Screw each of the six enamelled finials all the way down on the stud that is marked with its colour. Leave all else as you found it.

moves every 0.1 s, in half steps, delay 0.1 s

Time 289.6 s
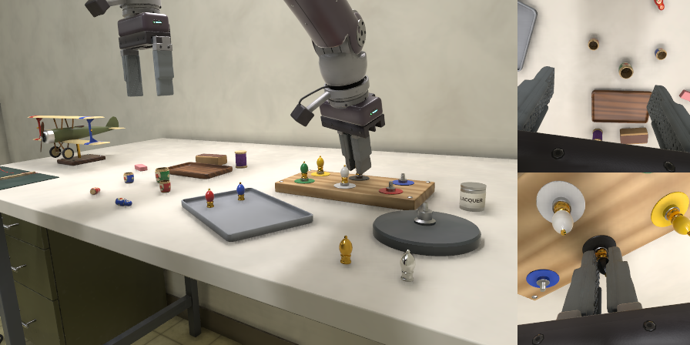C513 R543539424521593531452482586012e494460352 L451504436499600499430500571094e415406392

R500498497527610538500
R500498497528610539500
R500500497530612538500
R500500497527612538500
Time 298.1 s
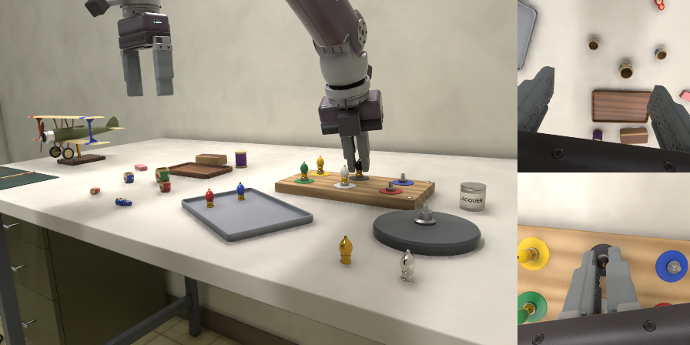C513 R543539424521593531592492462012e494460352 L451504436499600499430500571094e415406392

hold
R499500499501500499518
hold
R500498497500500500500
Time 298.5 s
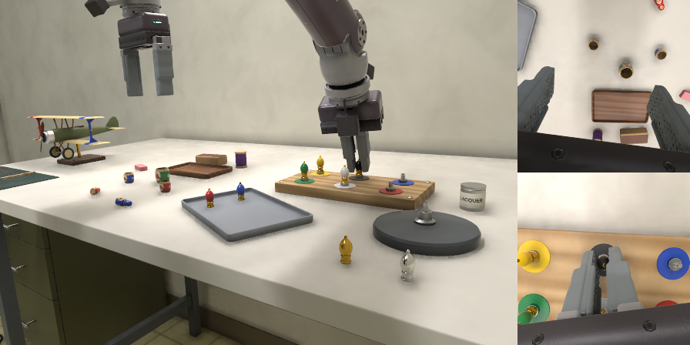C513 R543539424521593531591493460030e494459352 L451504436499600499430500571094e415406392

hold
R499492499500500500506
R499476499
R494456497500498500500
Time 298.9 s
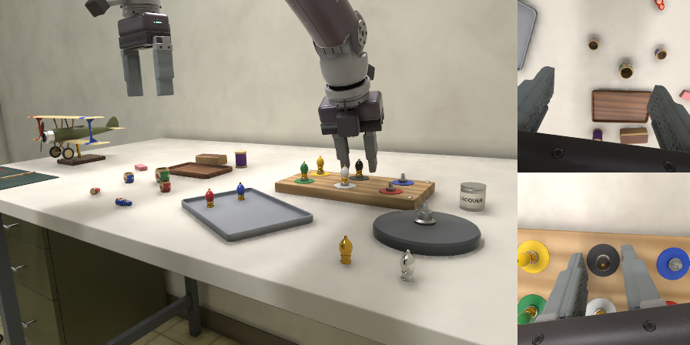C513 R543539424521593531591493460036e494459352 L451504436499600499430500571094e415406392

R476446490499484501500
R453446485499470504500
R428462479497458506500
R409480475499452507500
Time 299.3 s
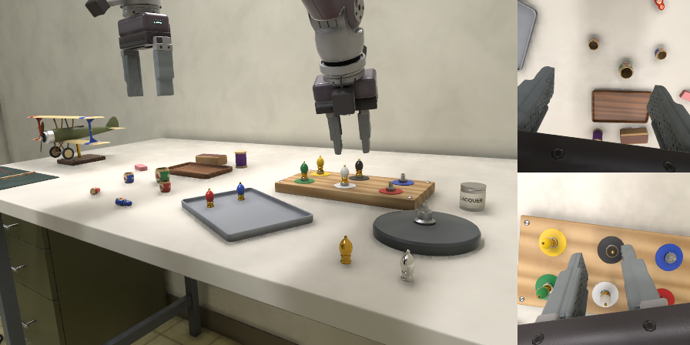C513 R536528422515593533596494474036e492443350 L451504436499600499430500571094e415406392

R401494472500450508500
R399498471501448507500
R399500471504448507500e474472483 Le501500501
R399500471506448508500
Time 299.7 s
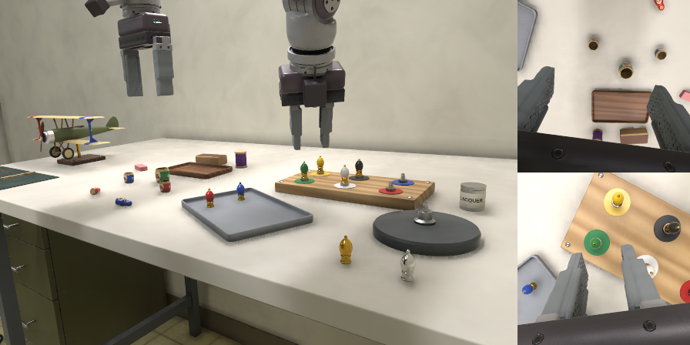C513 R518526418500593536600498505036e488434347 L451504436499600499430500571094e415406392

R398502472507450507500
R405508474510452507500
R424524478510456507500
R445536485510462504500
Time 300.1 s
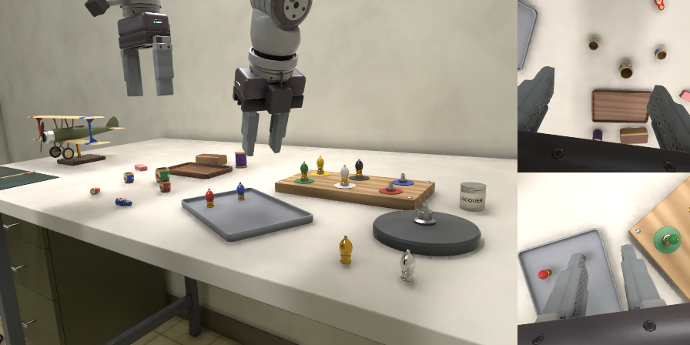C513 R497527412483591539592500540036e482429344 L451504436499600499430500571094e415406392

R470540490506476503500
R489536494
R499520496
hold
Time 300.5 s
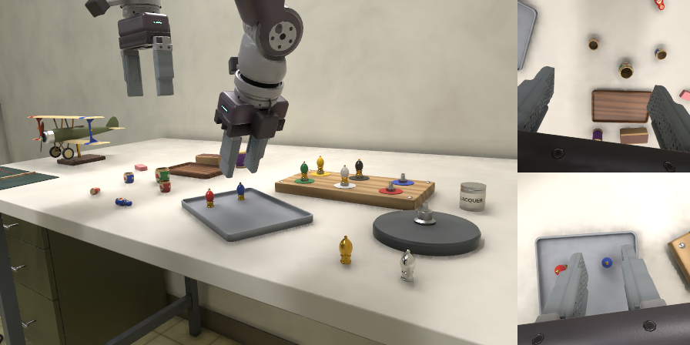C513 R490536410474589538583500556036e482435345 L451504436499600499430500571094e415406392

hold
R499498499
R499502499501500501495
R500518500
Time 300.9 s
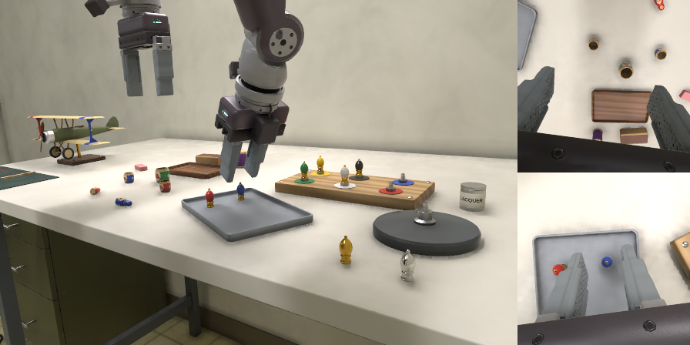C513 R490536410473588539583500556036e482436345 L451504436499600499430500571094e415406392

R500532500500500500497
R499534499
R500526497501500499500
R500514497
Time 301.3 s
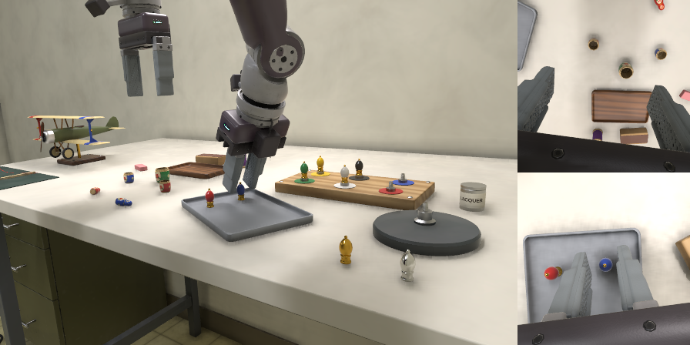C513 R490542410473588538583501556029e483440346 L451504436499600499430500571094e415406392

hold
hold
R500498497500500500472
hold
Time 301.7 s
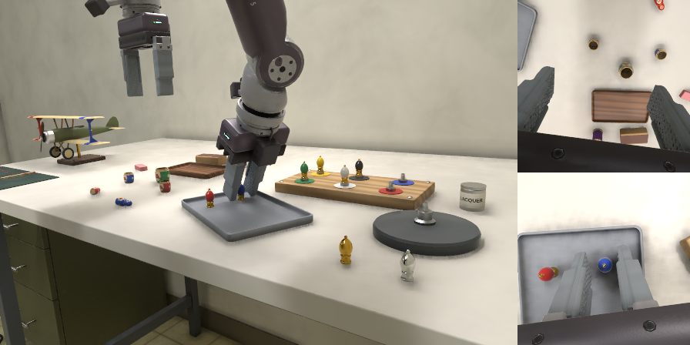C513 R490544410474588539583500556026e483441347 L451504436499600499430500571094e415406392

hold
hold
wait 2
R499476499
R501452499
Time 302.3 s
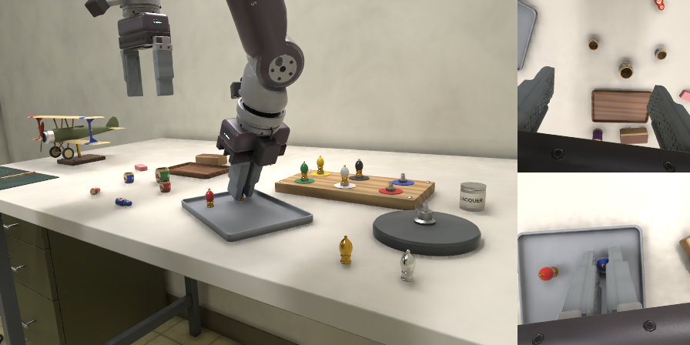C513 R490542410473588539583500556012e483440346 L451504436499600499430500571094e415406392

R511432497500508500500
R527426496500516500500
R557440494500524500500
R585464491499532501500
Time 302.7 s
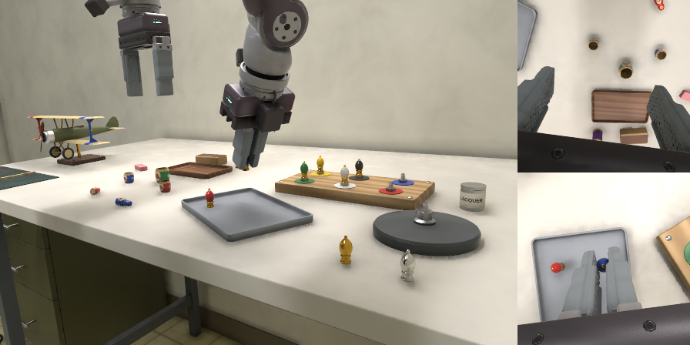C513 R494530410477588541587499549012e482432343 L451504436499600499430500571094e415406392

R600484490500536500500
R605494488501536499500
R605496488501536499500
R605496488500538500500
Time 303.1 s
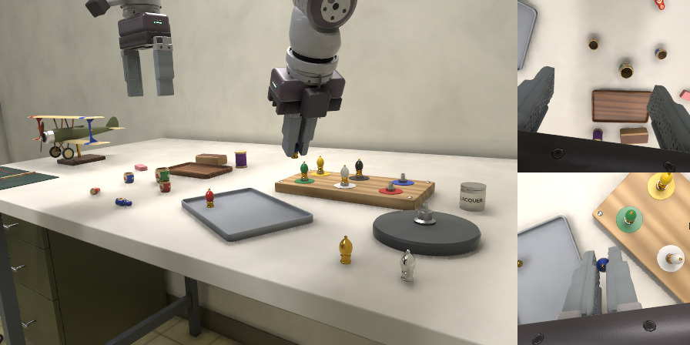C513 R515527408488588546597500525012e490430340 L451504436499600499430500571094e415406392

R603498490500538497500
R603498490500536497500
R603498490501536499500
R600500490501534499500
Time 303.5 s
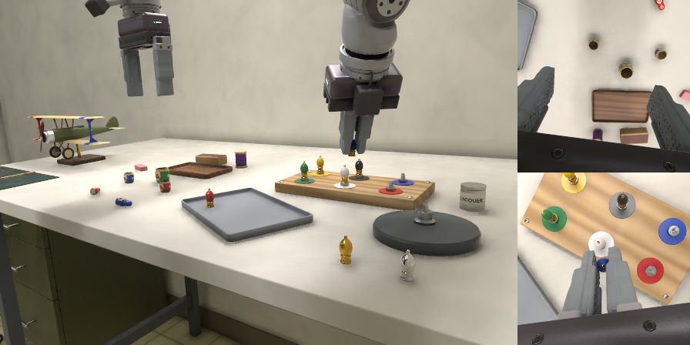C513 R538527406500588547600501499012e498434338 L451504436499600499430500571094e415406392

R589506490501526499500
R572514493500518497500
R544522496
R516528499
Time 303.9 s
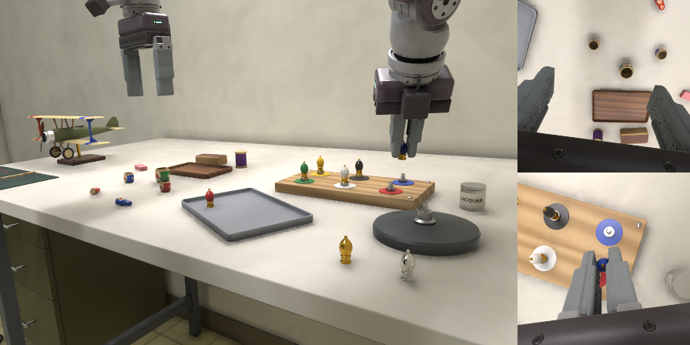C513 R556530404508588546598500482012e506444337 L451504436499600499430500571094e415406392

R501518499
hold
hold
hold
R501500513
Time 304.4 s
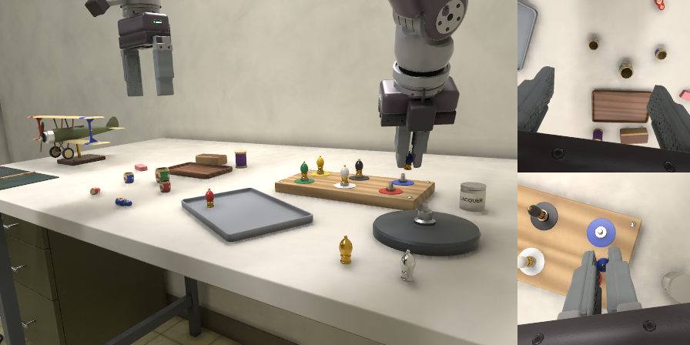C513 R556533404509588546598500482012e507446337 L451504436499600499430500571094e415406392

R502502527
R503504534
R503502534
R502506527
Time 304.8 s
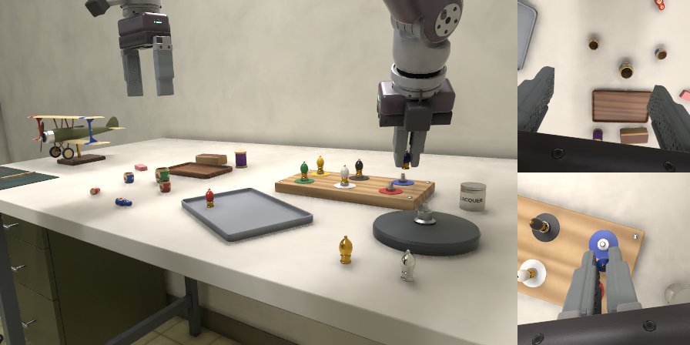C513 R557534410509589546598500482012e507453340 L451504436499600499430500571094e415406392

R501512516
R500510506
R499506501
R499504499
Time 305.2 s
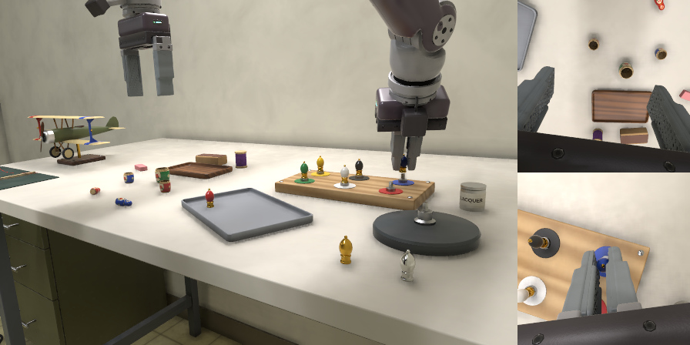C513 R558536413509588546598500482012e507458341 L451504436499600499430500571094e415406392

R497504497
R497504497
R499504499501504501500
R497502497501516501500
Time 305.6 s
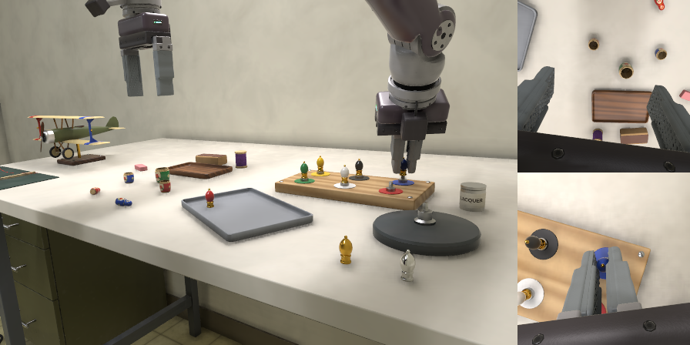C513 R558537413509588546598499482012e507459341 L451504436499600499430500571094e415406392

R497502497500530500500
R499502499499536501500
R497500497500534503500
R497496497500522503500
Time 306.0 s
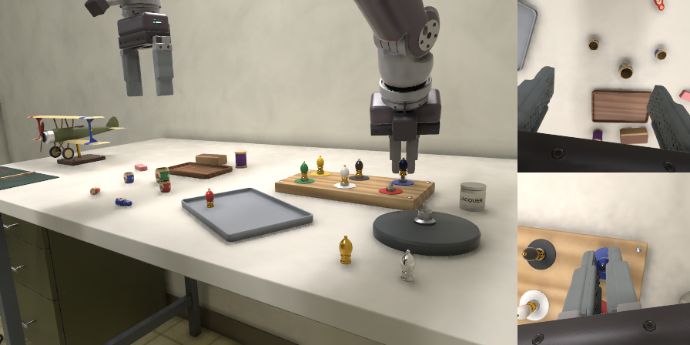C513 R558537413519588543592499461012e504454343 L451504436499600499430500571094e415406392

R497494497
hold
hold
R499496499501500501513
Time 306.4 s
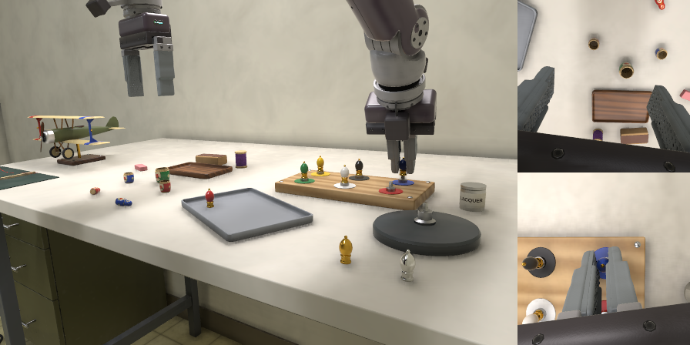C513 R558537413521588542589500455012e503453344 L452504436499600499430500571094e415406392

R499498499500494497500
R499500496490462482500
R500500497481428465500
R499498499477412458500
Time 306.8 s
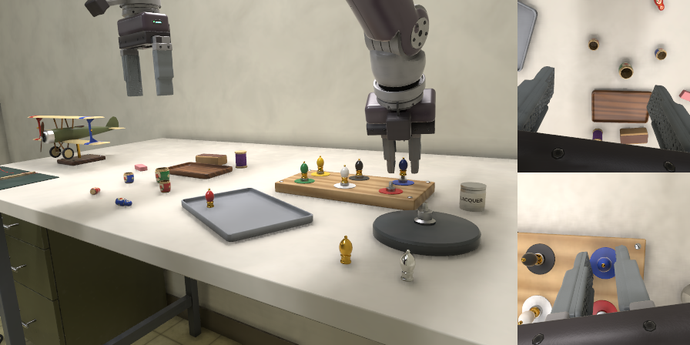C513 R558537413521588542596490473025e504454343 L451504436499600499430500571094e415406392

R497498497476408456500
R499496499476408456500
R500498497474408458500
R499498496474408458500
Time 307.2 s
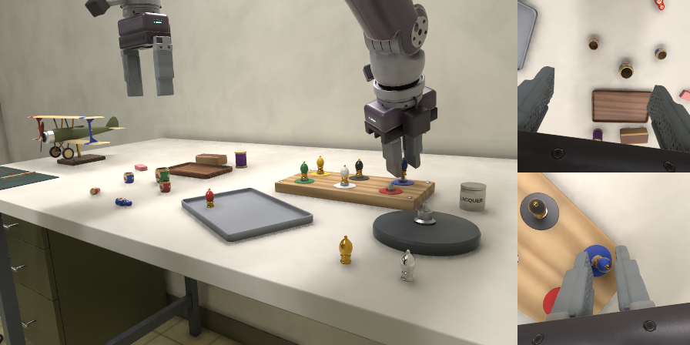C513 R558537413521589540582461542025e503455344 L451504436499600499430500571094e415406392

R497498497474408458500
R499498499474408458500
R499498499476408459500
R499498499474408461500
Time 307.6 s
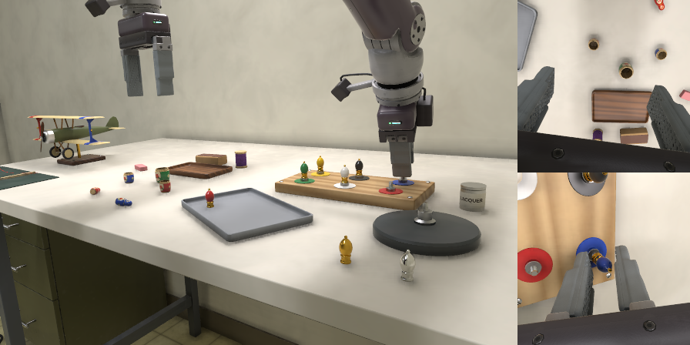C513 R558537413522590538521458588025e503456344 L451504436499600499430500571094e415406392

R497498497473406459500
R497498497474406461500
R499496499474406461500
R500498497474408461500
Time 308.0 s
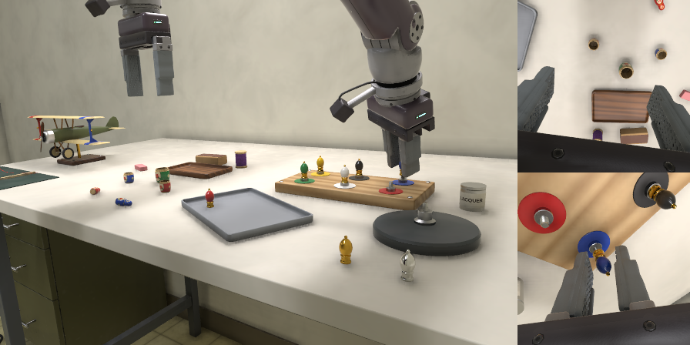C513 R558537413522591536456476587025e503457344 L451504436499600499430500571094e415406392

R497498497473408462500
R497498497473406462500
R499496499473406462500
R497498497474406463500
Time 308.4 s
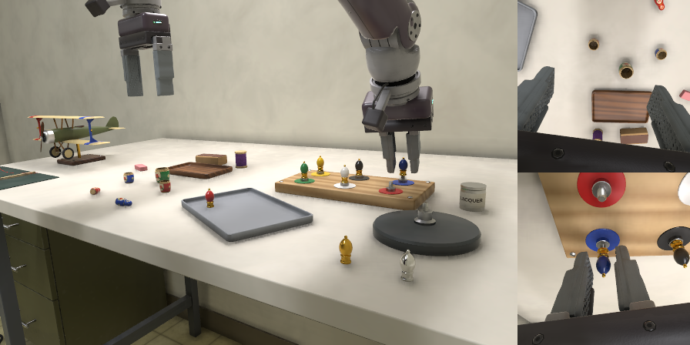C513 R558537413523591534408509538025e502458345 L451504436499600499430500571094e415406392

R497498497474406463500e497516500 Le501500501
R500498497473406465500
R500498497473406465500
R500498497473406465500
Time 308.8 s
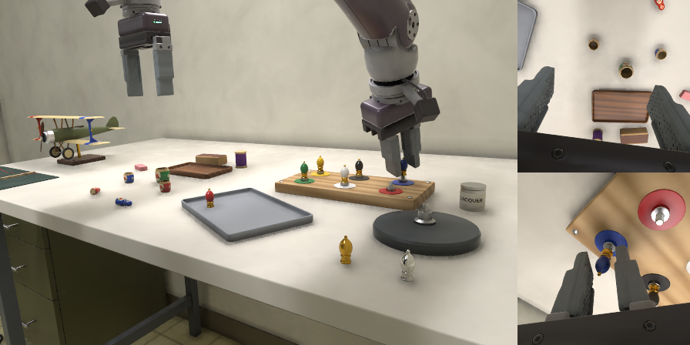C513 R558537413523592532412534466025e502460345 L451504436499600499430500571094e415406392

R497498497473406465500
R497498497473406465500
R497498497474406466500
R499498499473404468500
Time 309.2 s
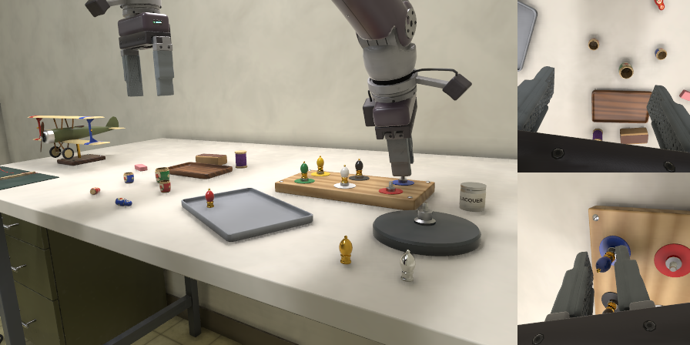C513 R558537413524592530467537413025e501461345 L451504436499600499430500571094e415406392

R500496497473404468500
R500496497473404468500
R497498497474412469500
R497498497484444482500
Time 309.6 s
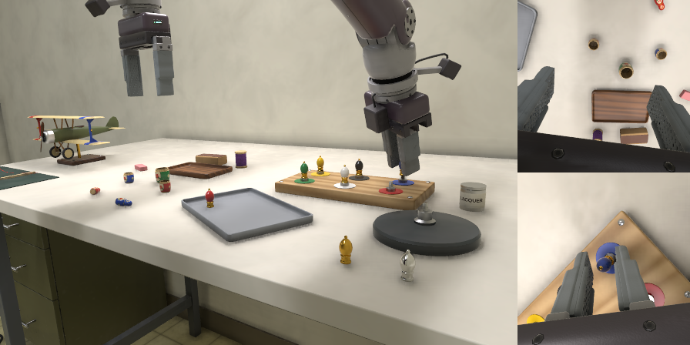C513 R558537413524593529541517410025e501461346 L451504436499600499430500571094e415406392

hold
hold
hold
R499498499501506501475
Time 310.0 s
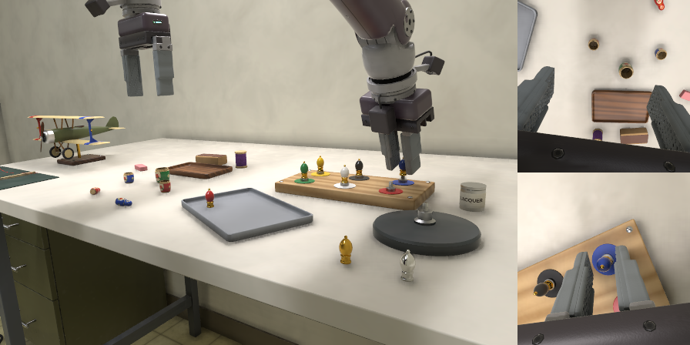C513 R558537413524593529563507423025e501462346 L451504436499600499430500571094e415406392

R499498499504516504500
R497498497516552515500
R497498497526590528500
R497498497528608534500
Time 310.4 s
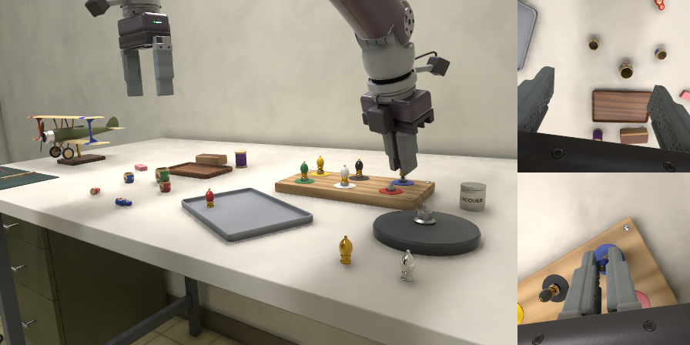C513 R558537413525592529539518410012e501461346 L451504436499600499430500571094e415406392

R497498497528612537500
R499498499531612537500
R497500500533612535500
R497500500533610535500
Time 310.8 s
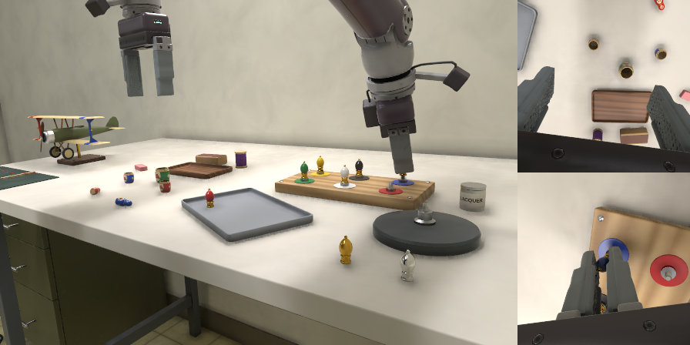C513 R558537412525593527454536418013e501462346 L451504436499600499430500571094e415406392

R497500500533610535500
R497502500531612534500
R499502499531612534500
R500502500530610535500
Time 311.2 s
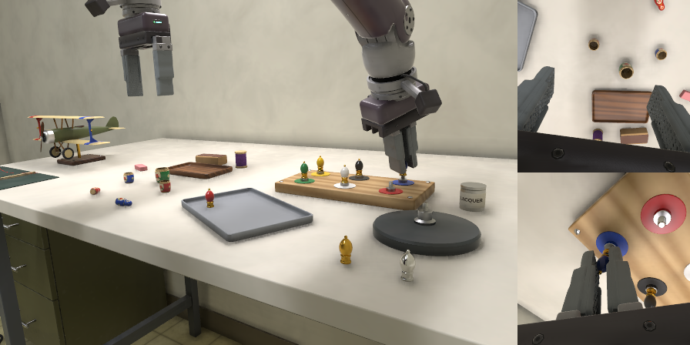C513 R558537412524593528407531479013e501461346 L451504436499600499430500571094e415406392

R500502500530610535500
R500500500530612535500
R499500501531612534500
R499500499533610535500
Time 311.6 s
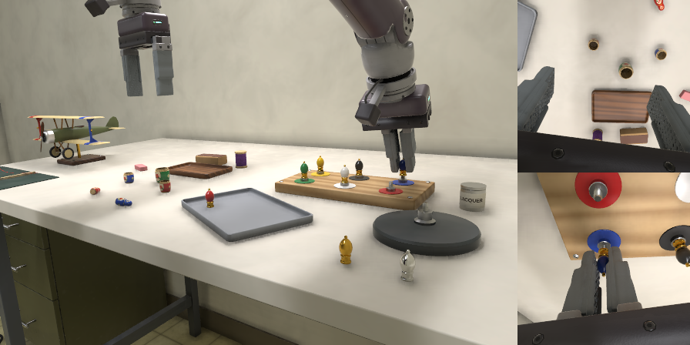C513 R558537412524593527427499568012e501462346 L451504436499600499430500571094e415406392

R499498499533610535500
R499498499531610537500
R500498500531612537500e501514499 Le501500501
R500498500533612535500
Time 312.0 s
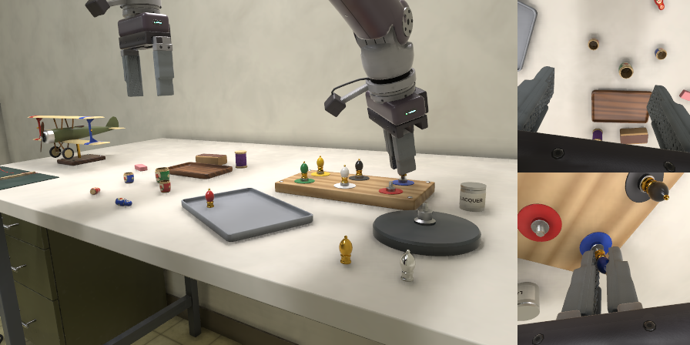C513 R558537413524593527493474596013e501461346 L451504436499600499430500571094e415406392

R500500500533612535500
R500500500534610534500
R500500500533610532500
R500502500531612534500
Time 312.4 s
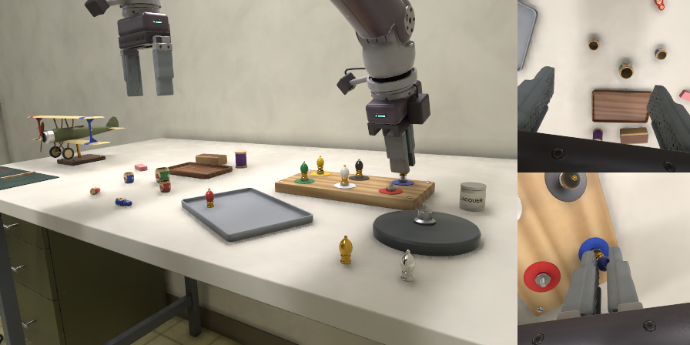C513 R558537413524593528572464560013e501462346 L451504436499600499430500571094e415406392

R500502500530612535500
R499502499530612535500
R499502499528602531500
R499502499517560517500
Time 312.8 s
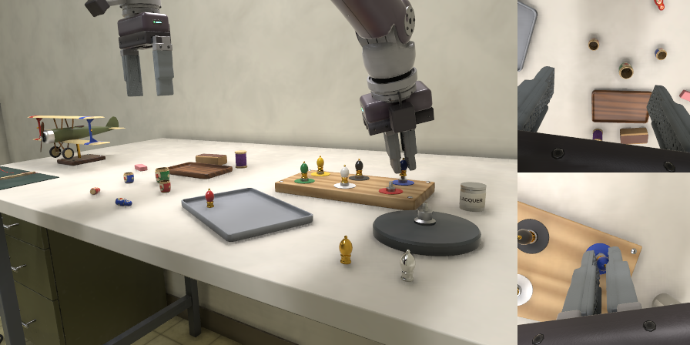C513 R558537413524593528596482478012e501461346 L451504436499600499430500571094e415406392

R499500499503508503512
R499500499487452484500
R499500499476410470500
R499496499472392466500
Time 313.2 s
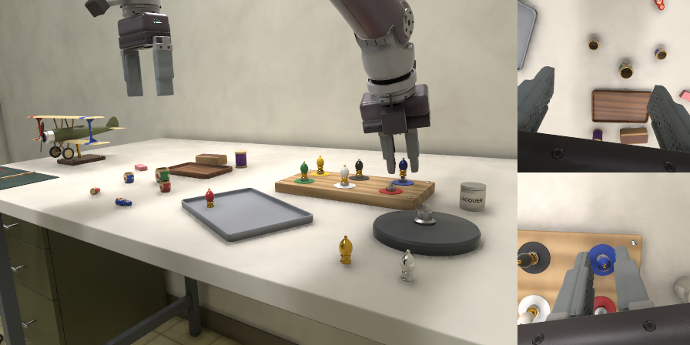C513 R558538413525593529593486466024e501461346 L451504436499600499430500571094e415406392

R497496497470388465500
R497498497470388465500
R499498499470388465500
R499498499470388465500e501514499 Le503500503
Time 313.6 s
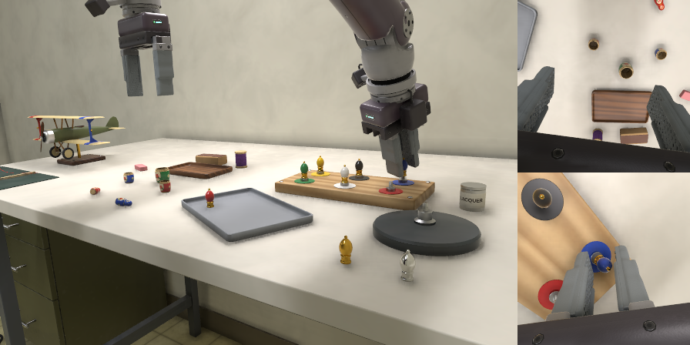C513 R558537413524593529580464548024e501461346 L451504436499600499430500571094e415406392

R499498496470390465500
R499498496470390465500
R497496497470390465500
R497496497470388465500
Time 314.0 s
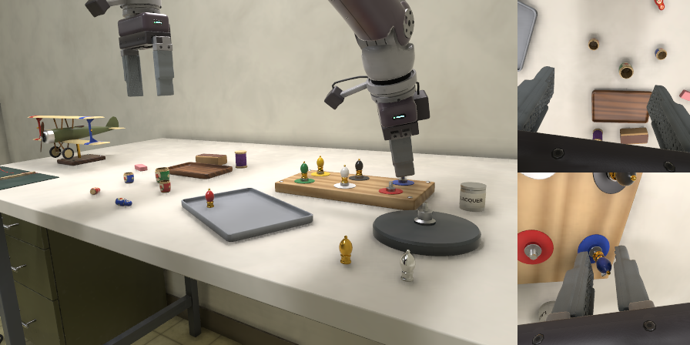C513 R558537413524593528495472596024e501462346 L451504436499600499430500571094e415405392

R497498497470388465500
R499498496470390465500
R499498496470390465500
R497498497470390465500
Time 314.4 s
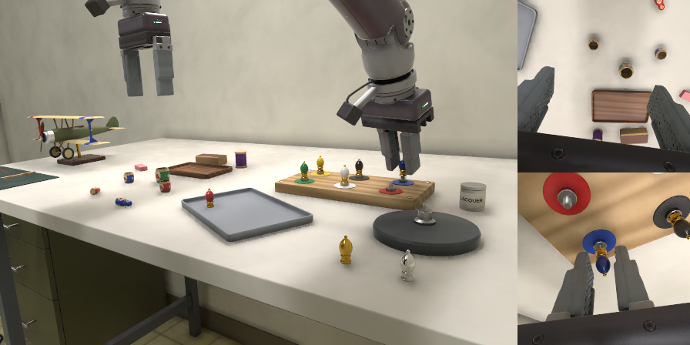C513 R558537413524593528428498570024e501461346 L451504436499600499430500571094e415405392

R497498497470390465500
R499498499470388465500
R500498497470388465500
R499498496470390465500
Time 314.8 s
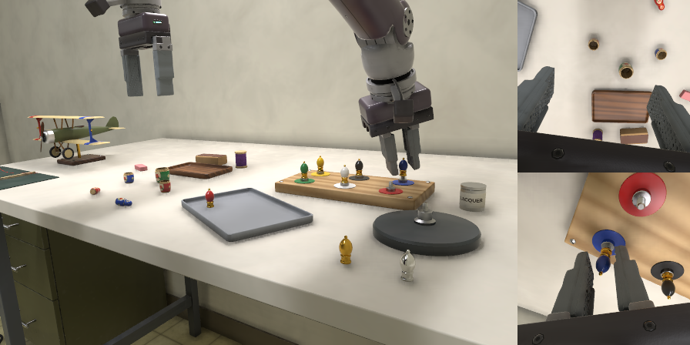C513 R558537413524593528404528492024e501461346 L451504436499600499430500571094e415405392

R497496497472390463500e499508499 Le501500501
R497498497472388463500
R499498499470388465500
R499498499470390465500
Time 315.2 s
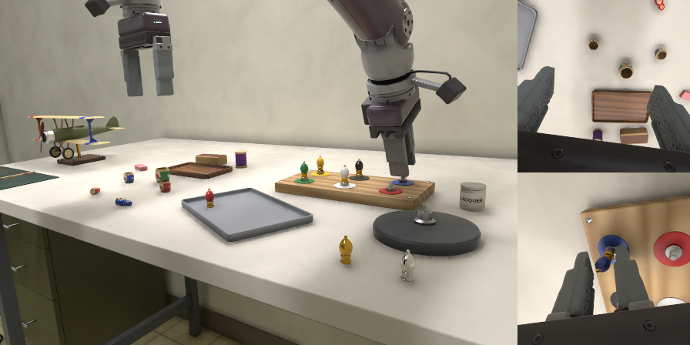C513 R558537413525593528463536415024e501462346 L451504436499600499430500571094e415405392

R499498499472390463500
R499498496472390463500
R500496497473396468500
R499496499483434480500
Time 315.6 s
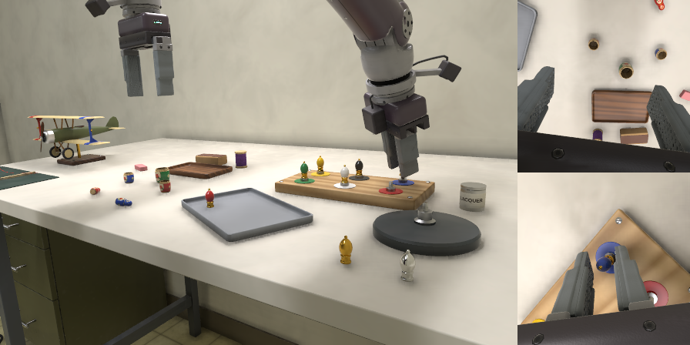C513 R558538413525593528536518409024e501461346 L451504436499600499430500571094e415405392

hold
hold
R499498496500500500500
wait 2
R497498497501506501476
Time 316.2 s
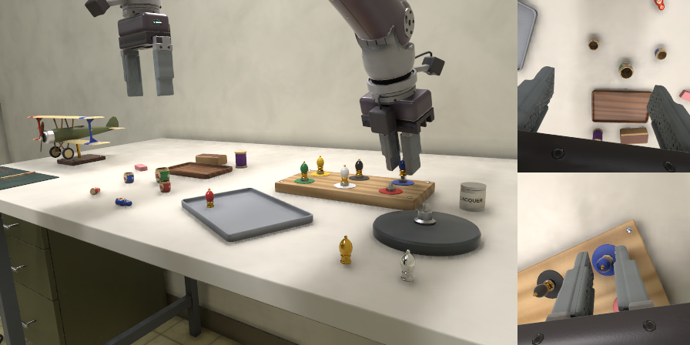C513 R558537413524593529563507422024e501462346 L451504436499600499430500571094e415405392

R497498497504516504500
R497498497514552517500
R497498497524590530500
R497498497528608534500
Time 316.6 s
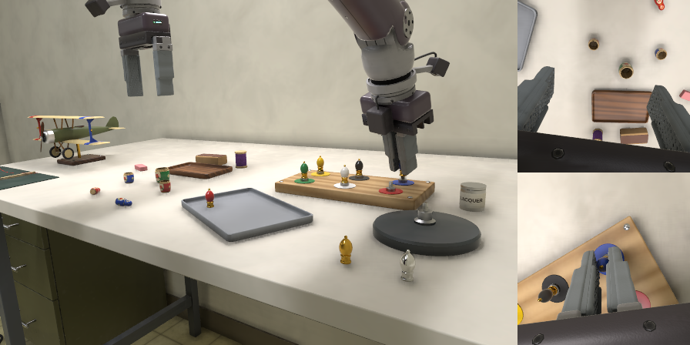C513 R558537413525593528547514413012e501462346 L451504436499600499430500571094e415405392

R499498499530612535500
R499498499533612535500
R499500499533610535500
R497500500533610535500
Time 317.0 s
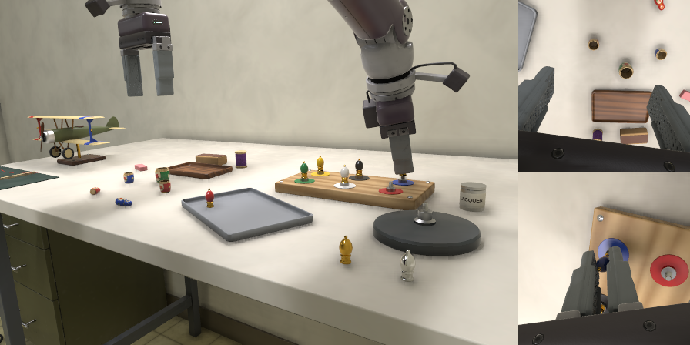C513 R558537412525593527464535413013e501462346 L451504436499600499430500571094e415405392

R497500500533612535500
R497502500531612534500
R499502499530612535500
R499502499530610535500
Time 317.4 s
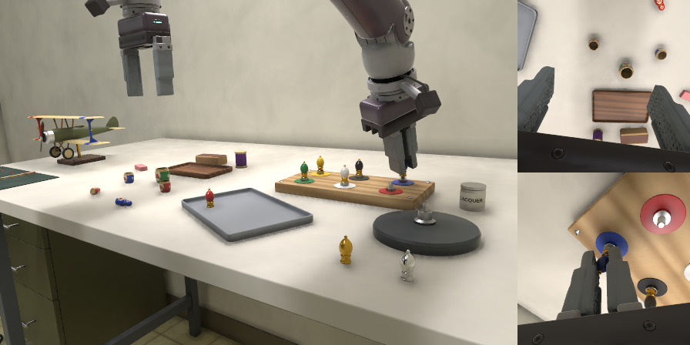C513 R558537412525593528405528490012e501462346 L451504436499600499430500571094e415405392

R499502499530610535500
R499500499530610535500
R497500500531612537500
R500500500531612537500
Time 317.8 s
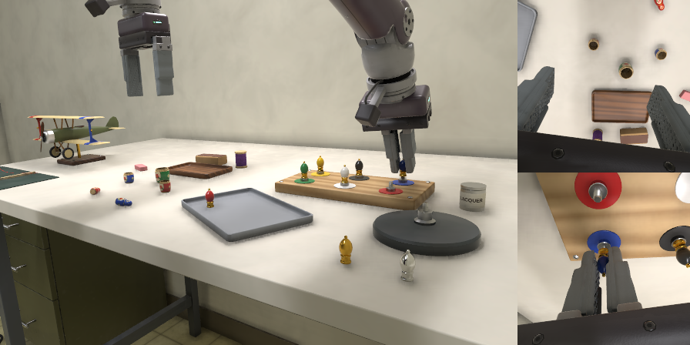C513 R558537412524593528420503560012e501462346 L451504436499600499430500571094e415405392

R500498500531610534500
R500498500531610534500
R499498499533612535500e500508497
R499498499534612537500
